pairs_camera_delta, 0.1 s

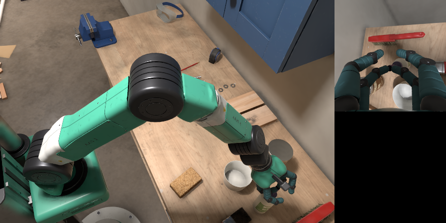R 340 237 793, 56 66 50, -76 65 0, 24, tips 18 -20 146, 18 20 146, -18 9 143, -18 -11 143. Camera 988, 1 -59 -81

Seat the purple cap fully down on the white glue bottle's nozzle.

position x=+0 y=+6 z=+8 rotation rx=+0.0 ry=+0.2 rz=-0.1 grip=+1 thumb thumb_x=+0 thumb_y=+0 thumb_z=+0 index index_x=+0 index_y=+0 index_z=+1 middle middle_x=+0 middle_y=-13 middle_z=-6 ring ring_x=+0 ring_y=+14 ring_z=-7
